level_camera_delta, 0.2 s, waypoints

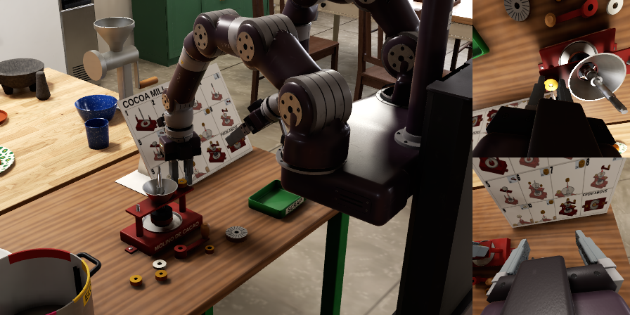R 20 746 1606, -57 70 42, 60 1 80, 94. L -137 802 1446, 0 100 0, -92 0 -39, 27. Base. Camera 1786, 0 45 89, 100 0 0

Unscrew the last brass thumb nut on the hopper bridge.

R500500500 L500500500500550500515 B500500500
